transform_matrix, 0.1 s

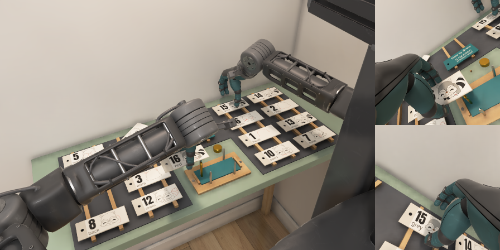R 765 -175 872, 2 1 -100, 99 11 2, 61, tips 15 8 124, 24 85 125, 6 85 125, -10 40 66. L 520 63 911, 3 0 -100, -99 -12 -3, 48, tips 15 -15 125, 24 -78 126, 7 -78 126, -10 -40 63. Base. Camera -22 193 1469, 75 -20 -63, -31 -95 -6
right matrix: -0.115 0.993 0.016 0.765 0.993 0.114 0.007 -0.175 0.005 0.017 -1.000 0.872; gripper: 0.061; thumb: 0.015 0.008 0.124; index: 0.024 0.085 0.125; middle: 0.006 0.085 0.125; ring: -0.010 0.040 0.066
left matrix: 0.120 -0.992 0.026 0.520 -0.993 -0.120 0.003 0.063 0.000 -0.026 -1.000 0.911; gripper: 0.048; thumb: 0.015 -0.015 0.125; index: 0.024 -0.078 0.126; middle: 0.007 -0.078 0.126; ring: -0.010 -0.040 0.063
base: 0.000 0.000 0.000

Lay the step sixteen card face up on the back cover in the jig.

right matrix: -0.114 0.993 0.019 0.765 0.993 0.114 0.007 -0.175 0.004 0.020 -1.000 0.872; middle: 0.006 0.084 0.125
left matrix: 0.119 -0.993 0.026 0.516 -0.993 -0.119 0.002 0.011 0.001 -0.026 -1.000 0.910; gripper: 0.044; thumb: 0.015 -0.018 0.125; index: 0.024 -0.077 0.126; middle: 0.007 -0.077 0.125
